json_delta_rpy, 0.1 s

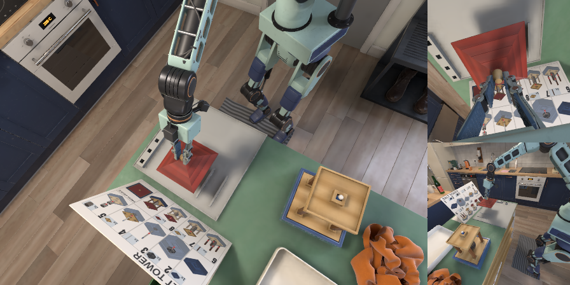R 684 180 192, 33 11 -94, -34 94 -1, 21. Base. Camera 679 473 879, -13 -35 -93, -78 62 -13

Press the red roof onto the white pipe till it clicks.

{"arm": {"position": {"x": -11.2, "y": 17.4, "z": 10.7}, "rotation": {"roll": 0.2, "pitch": 0.1, "yaw": 0.2}, "grip": 0.00}}
